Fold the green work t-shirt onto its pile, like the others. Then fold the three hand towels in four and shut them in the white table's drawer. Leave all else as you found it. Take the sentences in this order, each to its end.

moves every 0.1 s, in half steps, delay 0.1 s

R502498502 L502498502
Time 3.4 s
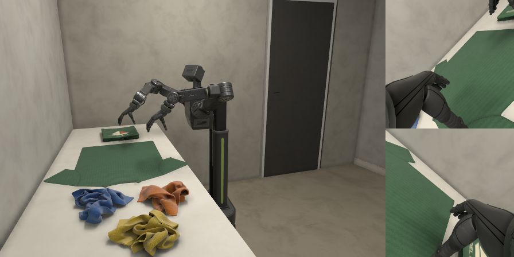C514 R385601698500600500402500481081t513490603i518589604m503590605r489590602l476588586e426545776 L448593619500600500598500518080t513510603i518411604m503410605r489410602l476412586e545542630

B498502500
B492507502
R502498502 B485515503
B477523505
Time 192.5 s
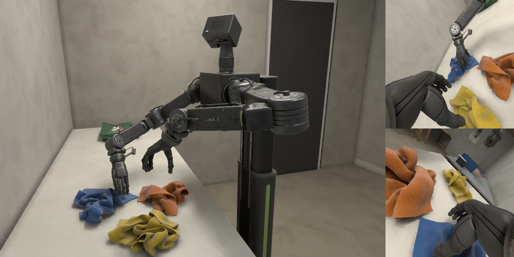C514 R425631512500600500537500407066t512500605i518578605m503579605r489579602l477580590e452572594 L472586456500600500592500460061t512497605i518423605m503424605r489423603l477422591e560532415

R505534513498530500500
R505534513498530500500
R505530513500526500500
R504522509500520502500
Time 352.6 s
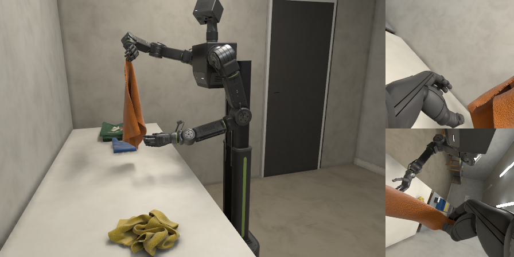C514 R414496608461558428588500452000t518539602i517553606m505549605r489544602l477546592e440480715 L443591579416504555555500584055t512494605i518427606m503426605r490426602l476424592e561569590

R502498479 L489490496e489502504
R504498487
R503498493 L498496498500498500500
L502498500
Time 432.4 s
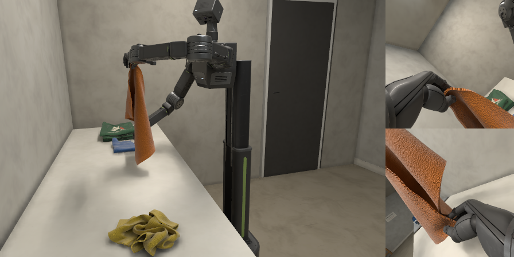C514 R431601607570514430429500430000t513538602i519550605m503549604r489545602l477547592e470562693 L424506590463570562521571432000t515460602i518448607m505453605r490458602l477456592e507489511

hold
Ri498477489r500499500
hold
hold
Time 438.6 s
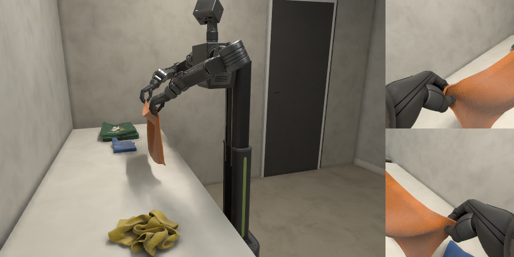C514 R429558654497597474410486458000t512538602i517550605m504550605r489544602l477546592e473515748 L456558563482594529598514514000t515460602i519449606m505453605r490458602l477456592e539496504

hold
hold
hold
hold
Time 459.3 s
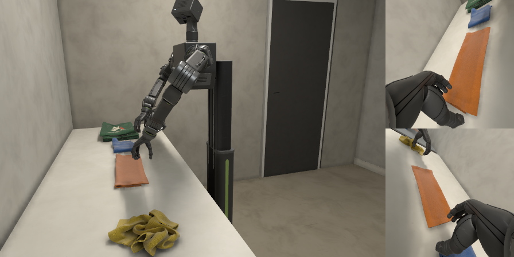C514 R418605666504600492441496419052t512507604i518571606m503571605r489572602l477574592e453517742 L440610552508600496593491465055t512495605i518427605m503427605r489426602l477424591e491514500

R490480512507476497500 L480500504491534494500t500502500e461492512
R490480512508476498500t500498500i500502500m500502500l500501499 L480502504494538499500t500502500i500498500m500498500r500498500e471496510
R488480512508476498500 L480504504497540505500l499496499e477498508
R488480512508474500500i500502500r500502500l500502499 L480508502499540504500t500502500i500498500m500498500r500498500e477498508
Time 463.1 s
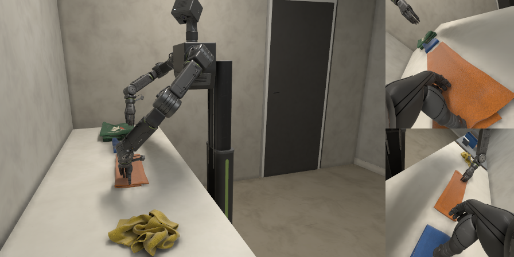C514 R401593677497597524511524404070t512498604i517581606m503580605r490581602l477580590e442514738 L419639554500600500529499404069t512502605i518420605m504420605r489420602l477419589e474542523

L502506500
Lm499500500
L502504500
R502500500
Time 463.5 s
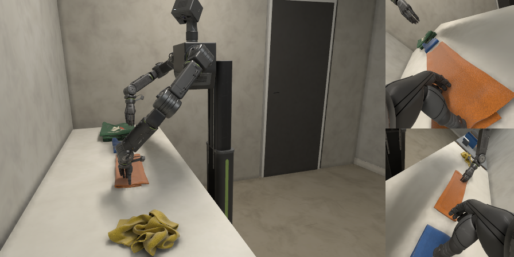C514 R401593678497597524511524404070t512498604i517581606m503580605r490581602l477580590e442514738 L419639554500600500529500404069t512502605i518420605m504420605r489420602l477419589e473542524

L502504500i499499500
Li499500500m500501500
L502504500t500498500i500501500r500505500l500504502
L502506500t501482501i500509501m500505501r500506500l500505502
L502506502t502465497i500518500m500510500r500506500l500505502
L501504504t503454490i499525498m500514499r500504500l500503501
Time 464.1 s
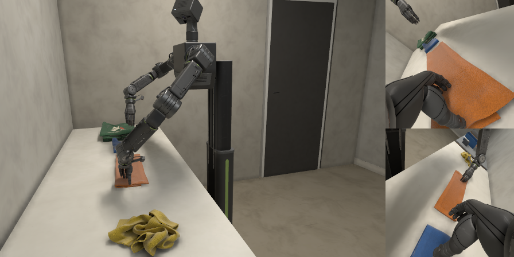C514 R401593678497597524511524404070t512498604i517581606m503580605r490581602l477580590e442514738 L419640555500600500529500404060t512496605i518423606m503422605r489424602l477423591e473543524

Lt503462487i499524496m500514498r500505500l500505501
L501506504t503476488i500523494m500517497r500509500l499507500
Lt501491495i500515496m500511499r500507500
L503504504t499504502i500508499m500505501r500506500l500505500
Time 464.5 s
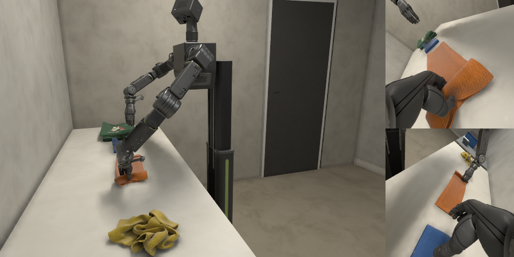C514 R401594678497597524511524404070t512498604i517581606m503580605r490581602l477580590e442514738 L419640556500600500529500404009t515461598i517440604m503439603r489432602l477430592e473543524

L503504504t498522506i500495501m500495502r500499500l501500500
L501504506t498522506m500496502r500501500l501503500
L501504506500500500500t498523505i500494501m500495502l500501500
L502504508i500497501m500498502r500504500l500504500
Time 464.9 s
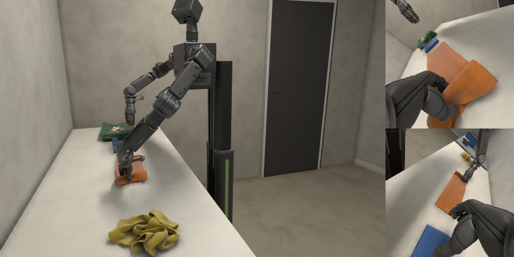C514 R401593678497597524511524404070t512498604i517581606m503580605r490581602l477580590e442514738 L419640556500600500529500404028t513480604i517440605m503439604r489435602l477433592e473543525

L502504508t500503500i501497501
L502504508t500499500r500501500l500499500
L502504508t500496500i500498501m500498501r500505500l500504500
L500506508t502480496i500507499m500503499r500506500l500506500
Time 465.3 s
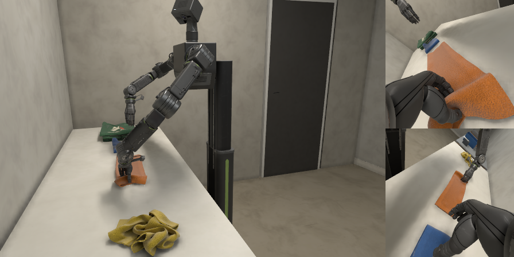C514 R401593678497597524511524404070t512498604i517581606m503580605r490581602l477580590e442514738 L418640557500600500529500404034t512487605i518440605m503440605r489438602l477435592e473543525

L500506508t503465488i499515496m500507498r500506500l500507500
L500504508t505459481i499521493m500511497r500505500l500506500
L501504506t504471484i499519493m500510497r500505500l500505500
L501504504t504476487m500509498r500505500l500505500
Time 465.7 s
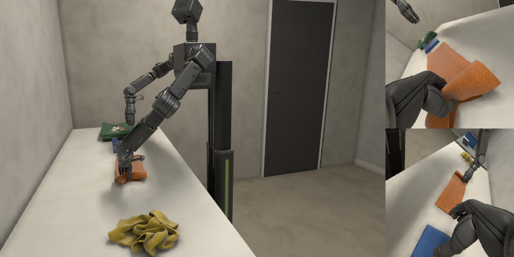C514 R401593678497597524511524404070t512498604i517581606m503580605r490581602l477580590e442514738 L418640559500600500529500404006t513465600i517447604m503446603r489445602l477443592e472543526

L501504504t504476486i500518493m501509498l500504500
L501504504t504475486i501519493m501510498r500504500l500504500
L501506506t504474484i501520492m501510497r500504500l500503500
L501506506i500520492m500511497r500505500l500503500
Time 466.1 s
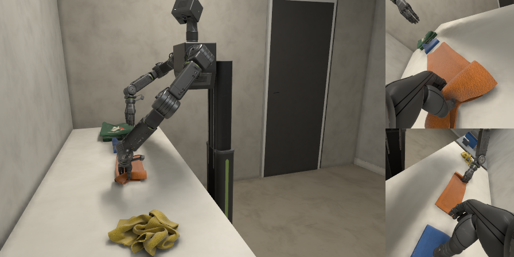C514 R401593678497597524511524404070t512498604i517581606m503580605r490581602l477580590e442514738 L417640560500600500529500404004t514465601i519448604m504448604r489448603l477448592e472543526

L503506506t503473484i496520492l500503500
L503504506t502472483m500511496r500504499
L503506506t502471482l500502500
Lt504471482i499522490m501511496r500503499l500502500
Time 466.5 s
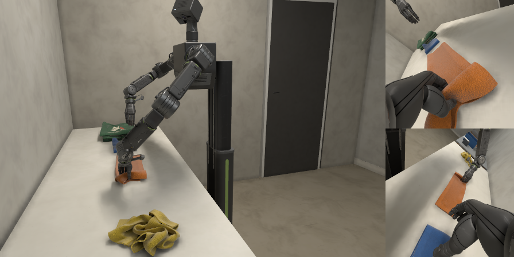C514 R401593678497597524511524404070t512498604i517581606m503580605r490581602l477580590e442514738 L417640561500600500529500404003t513465601i517449605m503450604r489452603l477451592e472543526

L502504502
hold
L502506500t506470482m500511496r501503499
Ll500501500
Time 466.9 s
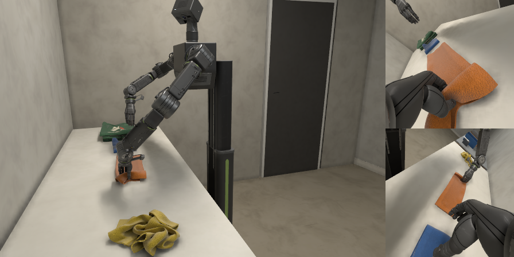C514 R401593678497597524511524404070t512498604i517581606m503580605r490581602l477580590e442514738 L417640561500600500529500404003t512465601i516450605m504450604r489452603l477453592e471543526

Li501522490
hold
Lt506469481r501504499
L502506500
hold
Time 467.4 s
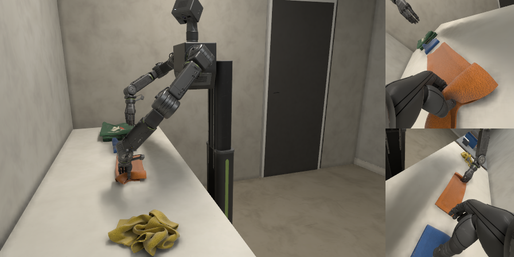C514 R401593678497597524511524404070t512498604i517581606m503580605r490581602l477580590e442514738 L417640561500600500529500404003t512466602i516450605m503451604r489453603l477454592e471543526

hold
L502500502498500500500i500523490
L502492502496500499500
L501482504493500497500m501511495l500501500
L499470506491500498500t505468480i498523489m501512495r500504499
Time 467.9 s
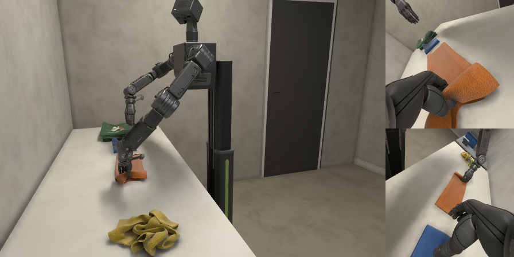C514 R401593678497597524511524404070t512498604i517581606m503580605r490581602l477580590e442514738 L417639561500600499528499404003t514466602i518450606m503451605r489453603l477454592e471543526

L498460511489500498500t505467480
L497450515489500498500i498524489r500504499l500501500
L498446519487500496500t505467479
L496446521485500495500t505467479i498525488m501513494r501504499l500501500e457436490
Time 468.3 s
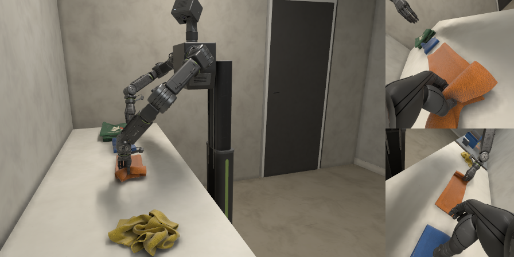C514 R401593678497597524511524404070t512498604i517581606m503580605r490581602l477580590e442514738 L417633563502600493528493404003t513466602i518449606m503451605r489454603l476455592e469537522

L495448525485500495500e449432500
L494448530485500495500t506466478l500501500e445432509
L492450532482500493500r500504499e450440516
L493454536482500493500e455452521
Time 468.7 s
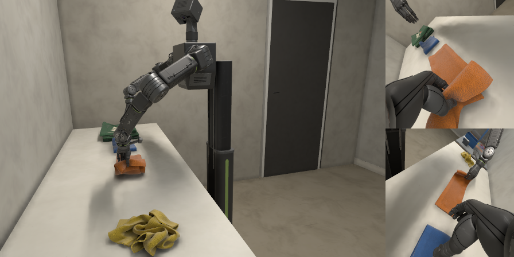C514 R401593678497597524511524404070t512498604i517581606m503580605r490581602l477580590e442514738 L415624567504599484528483405002t513466603i517450606m501453605r489455603l476456592e461526521

L491460540482500493500e462466526
L490466541483498495500i499525488e465478529
L490470541483498495500e467484531
L491478538485500495500e470488532
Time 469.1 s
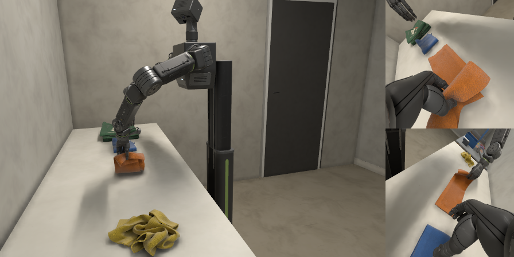C514 R401593678497597524511524404070t512498604i517581606m503580605r490581602l477580590e442513738 L414618573508596474527473408002t513467603i517450606m501453605r488456603l476457592e455519525

L492482530487500496500i499525488l501501500e473490530
L494488523491500498500e477492527
L499494515
L501496506
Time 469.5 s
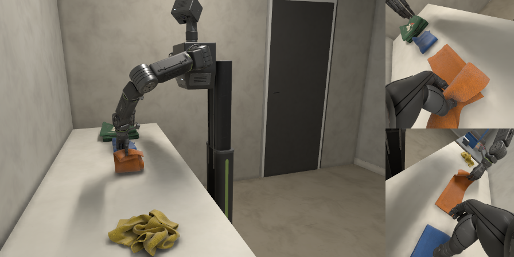C514 R401593678497597524511524404070t512498604i517581606m503580605r490581602l477580590e442514738 L412615578510594467527466410002t513467603i518450606m501453605r488456603l477457592e450517530

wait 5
L504500499
hold
hold
B500497500
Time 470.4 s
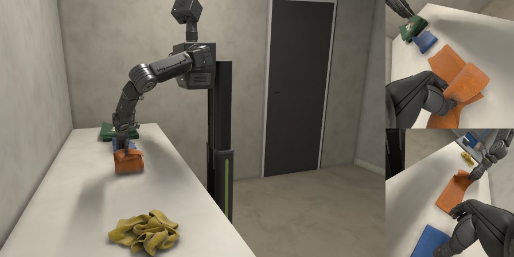C514 R401593678497597524511524404070t512498604i517581606m503580605r490581602l477580590e442514738 L412615579510594467527466410002t513467603i518450606m501453605r488456603l477458592e449516531

B500487500
B500473500
B500460500
B500453499
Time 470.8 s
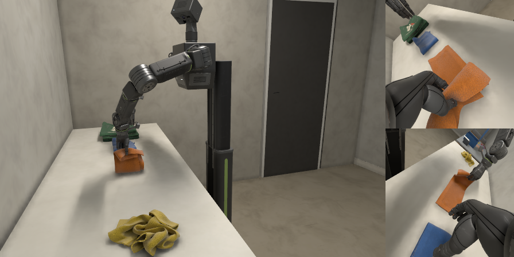C514 R400593679497597524511524404070t512498604i517581606m503580605r490581602l477580590e441514743 L412615580510594468527466410002t513467603i518450606m501453605r488456603l477458592e448516536

B500451499
L502498502 B500454500
R505496493 B500462500
B500474500
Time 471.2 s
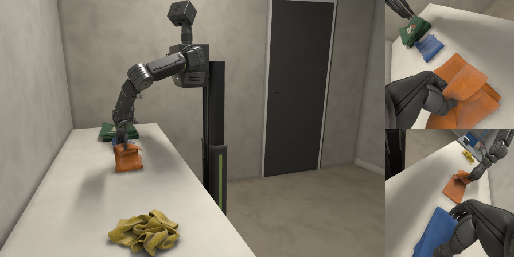C514 R394594701498597523511523403070t512498604i517581606m503580605r490581602l477580590e435514763 L405615602510594467527465410002t513467603i518450606m501453605r488456603l477458592e442516555

B500489500
hold
hold
hold
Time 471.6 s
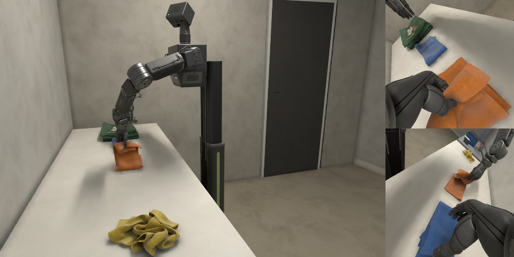C514 R391594709497597524511524403070t512498604i517581606m503580605r490581602l477580590e433514769 L403615610510594467527466410002t513467603i518450606m501453605r488456603l477458592e440516561

hold
hold
hold
hold
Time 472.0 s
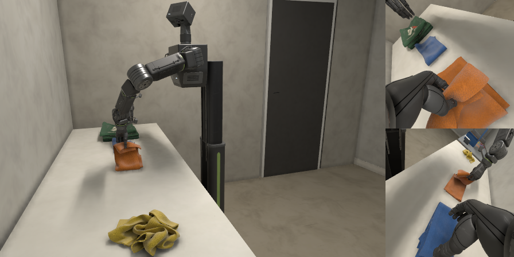C514 R392593708497597524511524404070t512498604i517581606m503580605r490581602l477580590e433513769 L403615609510594467527466410002t513467603i518450606m501453605r488456603l477458592e440516561

hold
hold
hold
hold
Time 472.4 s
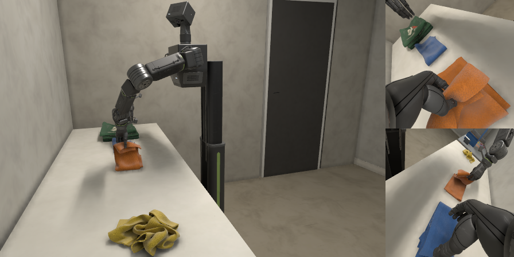C514 R392593708497597524511524404070t512498604i517581606m503580605r490581602l477580590e433514769 L403615609510594467527466410002t513467603i518450606m501453605r488456603l477458592e440516561

hold
L503500504496500499500
L502502508494500499500e492506514
L501504514489500496500e490514522
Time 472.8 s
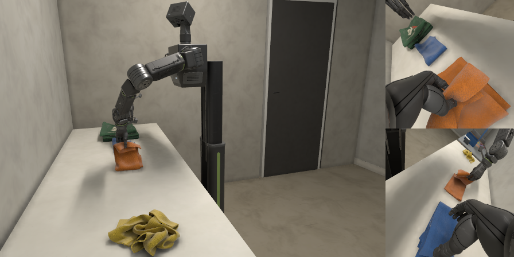C514 R391593709497597524511524404070t512498604i517581606m503580605r490581602l477580590e433513769 L403615610510594467527465410002t513467603i518450606m501453605r488456603l477458592e440516562

L498506521485500495500e484516534
L497510529478500494500e477518549
L497514535474500493500t505464477e473522562
L495520540472500493500e479536569
